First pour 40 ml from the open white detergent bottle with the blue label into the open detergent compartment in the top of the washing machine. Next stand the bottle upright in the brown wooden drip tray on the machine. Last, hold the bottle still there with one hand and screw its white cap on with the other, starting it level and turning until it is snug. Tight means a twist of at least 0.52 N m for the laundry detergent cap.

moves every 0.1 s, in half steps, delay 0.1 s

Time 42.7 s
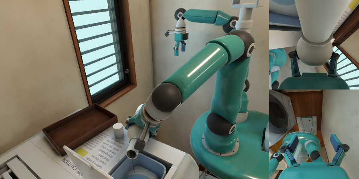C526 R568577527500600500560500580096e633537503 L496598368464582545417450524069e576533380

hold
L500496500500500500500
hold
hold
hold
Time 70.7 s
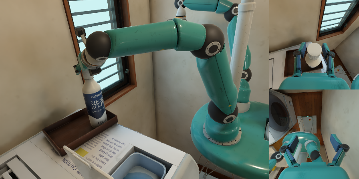C526 R568561527500600500560500580096e634521503 L451548404451549572582500557052e551525371

L498500494494442492500
L498498494495448496500
L499496496498454497500
L501498494498456497500
L499498496498458497500
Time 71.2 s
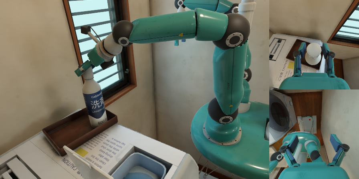C526 R568561527500600500560500580096e633521503 L451548403425555537544499590052e565521371

L499498496500460497500
L499500496499456498500
L500500493499450498500
L500496493501446502500
L500496493500442503500
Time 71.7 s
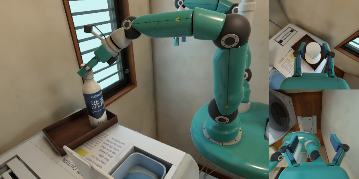C526 R568561527500600500560500580096e634521503 L451548402418557499499500600052e563521372

L498496494498444501500
L499496496500454500500
L502498496501466502500
L502498496500482503500
hold
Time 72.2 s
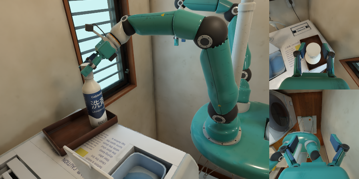C526 R568561527500600500560500580096e634521503 L451548401424556467460499592052e554522379

hold
hold
hold
hold
hold
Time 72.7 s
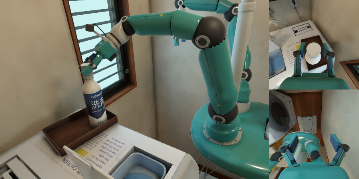C526 R568561527500600500560500580096e634521503 L451548401424555465458499591052e553522379

L499500498500500497500
hold
L500498500500500500500
hold
L502498499500500500460
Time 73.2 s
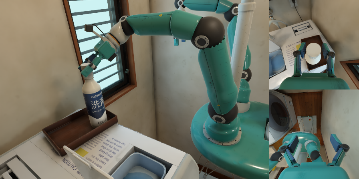C526 R568561527500600500560500580096e634521503 L450548401425556465458500591052e553522380

L502498499500500500460
L502498499500500500460
hold
L500498500500500500460
L500498500500500500464
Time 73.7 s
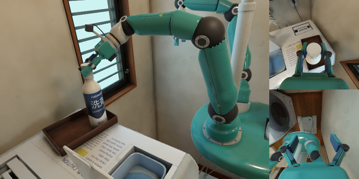C526 R568561527500600500560500580096e634521503 L451548401425556465458500591036e553522380

hold
hold
hold
hold
L500498500500504500500
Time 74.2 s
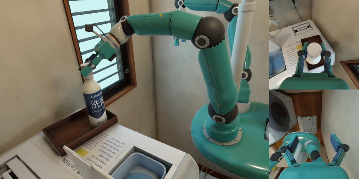C526 R568561527500600500560500580096e634521503 L451548401425556465458500591035e553522380

L500504500500518500500
L501508502500532500500
L501510502500538500500
L498512504502538499500
L498514507500538497500
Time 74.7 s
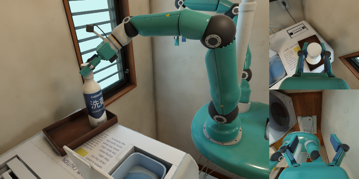C526 R569561527500600500560500580096e634521503 L451548401418555484480499598035e561521373

L499514506499538498500
L499514506500540497500
L499514506500540497500
L499514506500538497500
L499514506500538497500
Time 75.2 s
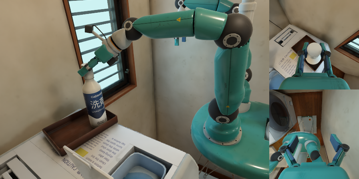C526 R569561527500600500560500580096e634521503 L451548402418555514517500599035e567521370

L499514506500538497500
L499514506500538497500
L499514506500540497500
L500514507500540497500
L500514507500540497500
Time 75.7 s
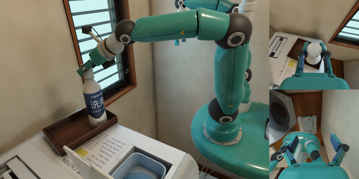C526 R569561527500600500560500580096e634521503 L451548402426555539547500588035e565521371

L502512506500540497500
L502512506500540497500
L502512506500540497500
L501512504500540497500
L501512504500540497500
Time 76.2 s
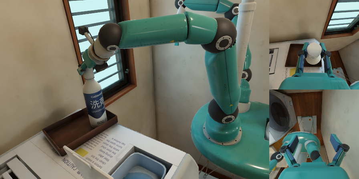C526 R569561527500600500560500580096e634521503 L452548403445555562575500566035e556523372

L501512504500540497500
L502510503500540497500
L502510503500540497500
L501510502500536497500
L501512502500522497500
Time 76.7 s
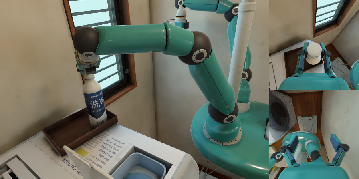C526 R568561527500600500560500580096e634521503 L453548404471555578594500535035e539531371

hold
hold
hold
hold
R490500493498494504500 L498492501499498496500
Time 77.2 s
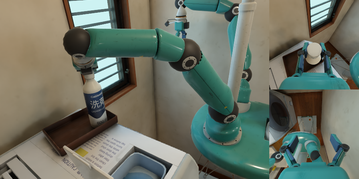C526 R569561527500600500560500580096e634521503 L453548404478555580597501526035e534534371

R480502483497488510500 L498470501499494496500
R467506469497480517500 L500446500500488500500
R458510459496472525500 L507436502498482501500
R451510454496466528500 L519442519500478500500
R447510452494466529500 L532454536500476500500
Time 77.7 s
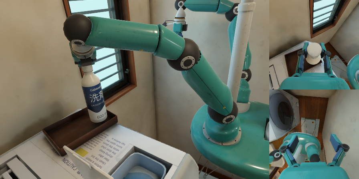C526 R560563519485599496543510590096e636521501 L453538405470557577593499537035e538531373

R446512450494466529500 L546470556500472500500
R448512449494464529500 L561484569500472500500
R448510449493464530500 L570494575500472500500
R445510449494464532500 L567502575500472500500
R445512449494464532500 L566506576500472500500
